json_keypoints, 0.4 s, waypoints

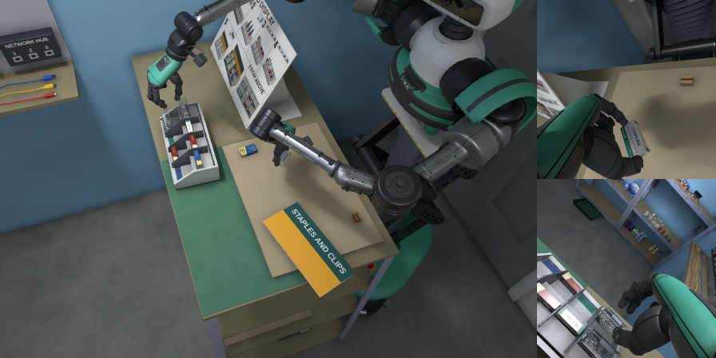R 696 -260 1017, -6 0 -100, 98 19 -6, 27, tips 15 25 124, 24 68 126, 6 68 125, -10 41 66, -21 40 60. L 442 -17 956, 7 6 -100, 71 69 9, 31, tips 15 -15 125, 15 -77 125, 6 -45 63, -10 -43 56, -22 -42 51. Base. Camera 756 674 1926, -21 -53 -82, -94 34 3
{"right": {"points": [703.5, -259.4, 1137.2, 673.2, -264.0, 1018.8, 719.6, -255.1, 1016.0], "thumb": [15.2, 25.4, 124.3], "index": [23.9, 67.7, 125.6], "middle": [6.1, 67.7, 125.5], "ring": [-9.5, 40.6, 65.9], "little": [-21.0, 39.5, 59.6]}, "left": {"points": [433.4, -24.4, 1075.3, 460.0, 0.8, 958.3, 423.7, -34.4, 953.4], "thumb": [14.9, -15.1, 124.6], "index": [15.1, -77.1, 125.3], "middle": [6.4, -44.7, 62.6], "ring": [-10.1, -42.9, 55.9], "little": [-22.1, -42.1, 51.0]}, "base": [0.0, 0.0, 0.000]}

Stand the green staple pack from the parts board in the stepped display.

{"right": {"points": [672.2, -234.9, 1157.6, 644.8, -247.2, 1039.1, 686.3, -225.6, 1036.5], "thumb": [15.3, 25.1, 124.3], "index": [23.9, 67.8, 125.6], "middle": [6.1, 67.7, 125.4], "ring": [-9.5, 40.3, 65.1], "little": [-20.8, 39.6, 59.7]}, "left": {"points": [447.3, -36.0, 1089.7, 460.2, -13.2, 971.2, 448.1, -46.5, 968.9], "thumb": [15.5, -28.5, 122.1], "index": [16.3, -64.0, 123.4], "middle": [6.4, -44.7, 62.5], "ring": [-10.2, -43.2, 55.7], "little": [-21.7, -42.2, 51.2]}, "base": [0.0, -0.1, 0.000]}
